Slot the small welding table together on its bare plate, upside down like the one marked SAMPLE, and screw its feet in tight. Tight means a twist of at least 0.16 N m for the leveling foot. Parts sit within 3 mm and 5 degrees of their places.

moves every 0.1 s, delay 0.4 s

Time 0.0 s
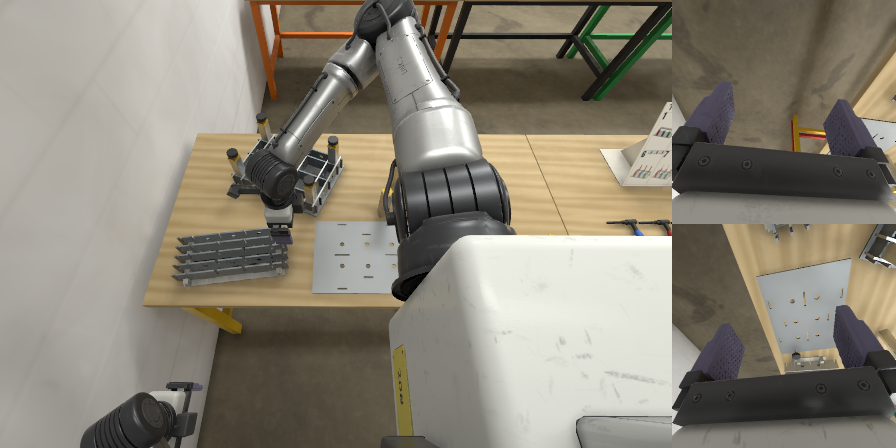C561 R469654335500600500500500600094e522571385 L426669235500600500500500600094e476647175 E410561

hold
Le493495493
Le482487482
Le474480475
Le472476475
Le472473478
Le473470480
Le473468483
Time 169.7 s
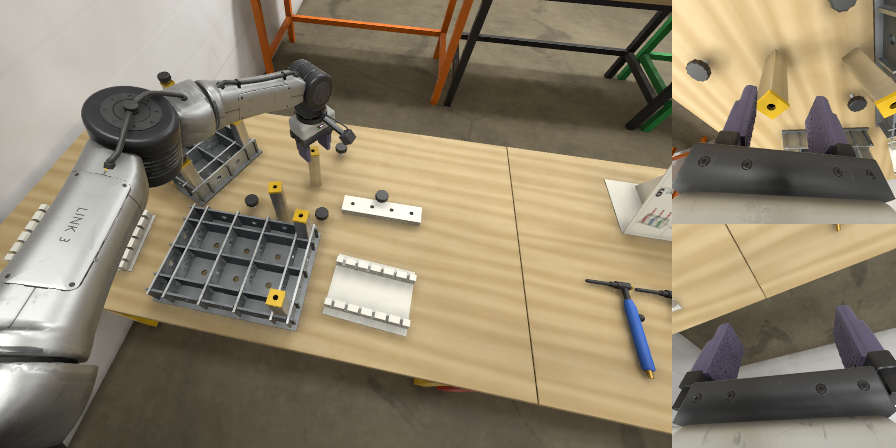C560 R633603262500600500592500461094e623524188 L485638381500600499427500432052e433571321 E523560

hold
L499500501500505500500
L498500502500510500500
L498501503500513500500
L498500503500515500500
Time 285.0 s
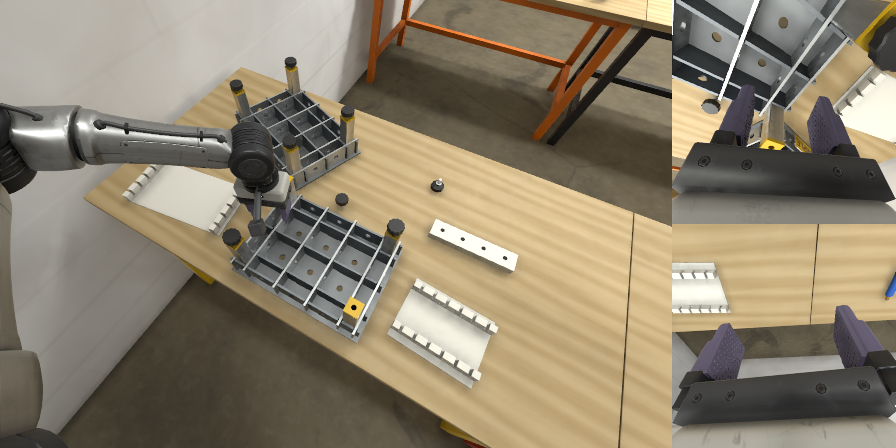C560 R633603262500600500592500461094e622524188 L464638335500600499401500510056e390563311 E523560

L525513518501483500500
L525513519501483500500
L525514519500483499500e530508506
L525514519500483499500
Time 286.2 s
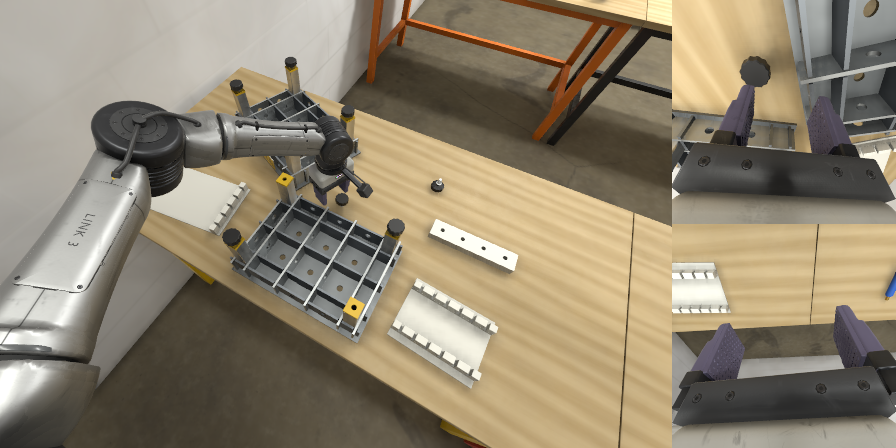C560 R633603262500600500592500461094e622524188 L497655360500600500422499438056e431576321 E523560

hold
L500500500
hold
hold
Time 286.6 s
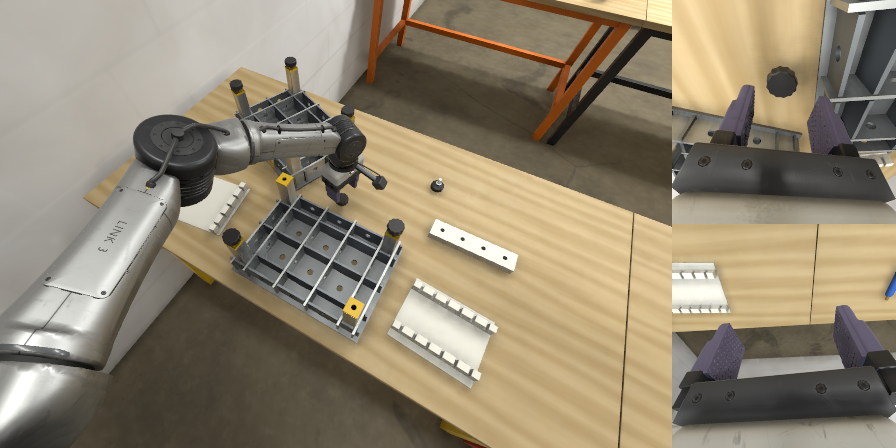C560 R633603262500600500592500461094e622524188 L502658364500600500430499429056e441581320 E523560

L500513501
L500525502
L501526500e511514497
L500519500
L500513501
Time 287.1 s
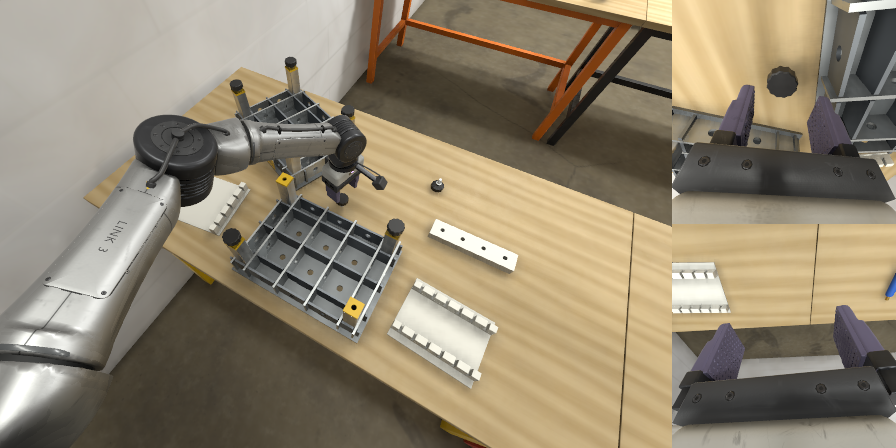C560 R633603262500600500592500461094e622524188 L503659364500600500430500429056e441581320 E523560

L499511500
L500507500
L500505500
hold
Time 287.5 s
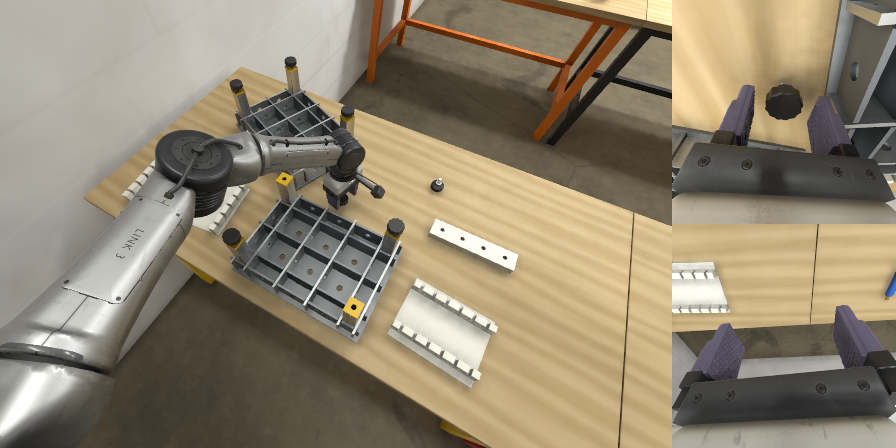C560 R633603262500600500592500461094e622524188 L503669365500600500430500429056e445586319 E523560

L500501500
L500500500500499500460
L500500500500499500460
L500500500500500500460
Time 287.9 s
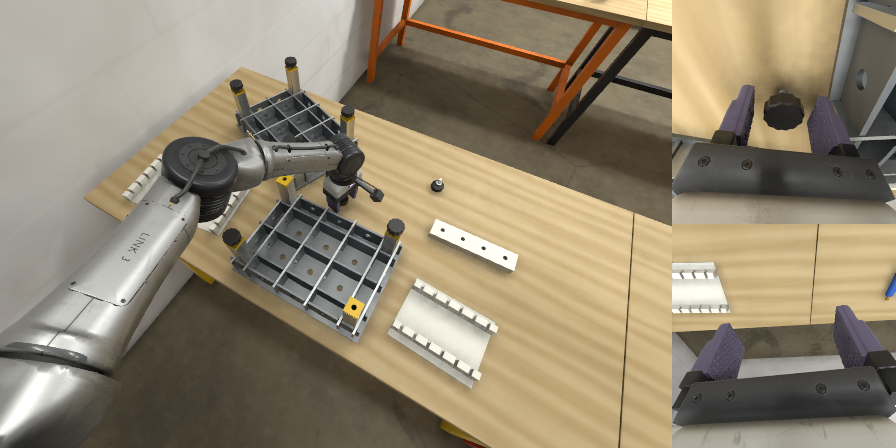C560 R633603262500600500592500461094e622524188 L503672365500600500430500429056e446589318 E523560

L500500500500501500460
L500500500500500500460
L500500500500500500463
hold
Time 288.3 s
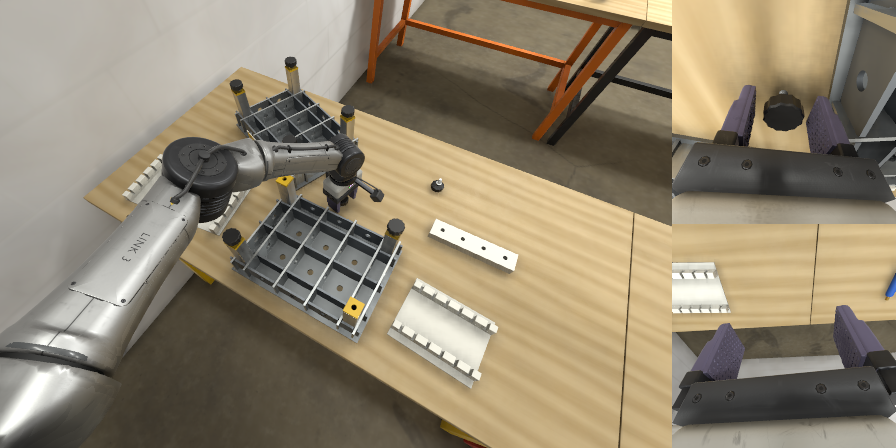C560 R633603262500600500592500461094e622524188 L503672365500600500430500428049e446589318 E523560

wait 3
L498484500500498500500
L495468500500496500500
L490457501500494500500
L487456499500493500500e476469506
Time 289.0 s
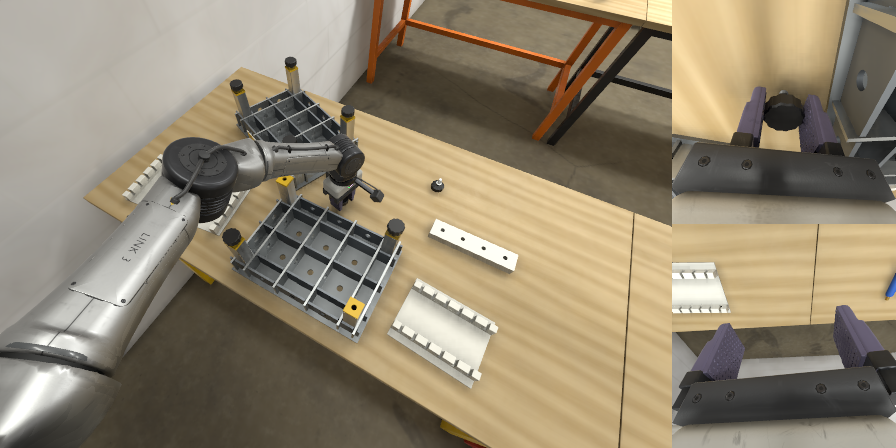C560 R633603262500600500592500461094e622524188 L503672365500600500430500429036e446589318 E523560

L483461497499490500500e475470504
L479468497499486500500e474474502
L475474498500484500500e471479500
L473478497500483500500
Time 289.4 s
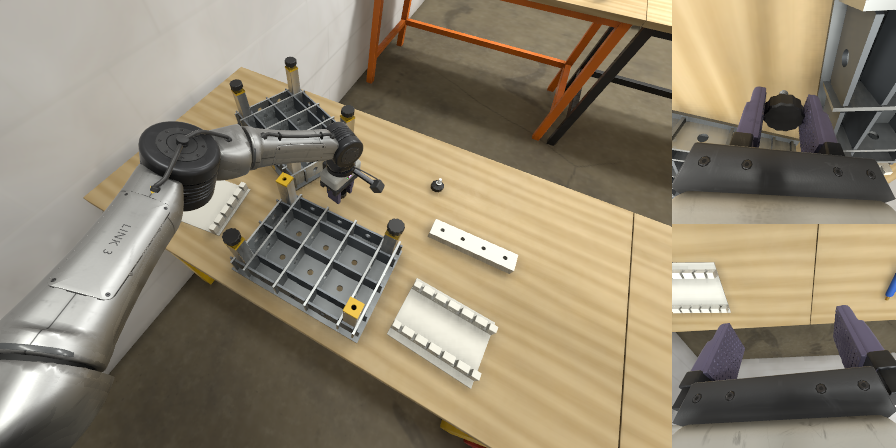C560 R633603262500600500592500461094e622524188 L500660365500600500434500425036e440582320 E523560

L474479497499483500500
L474479497499484500500
L474479498500484500500
L473480497500483500500
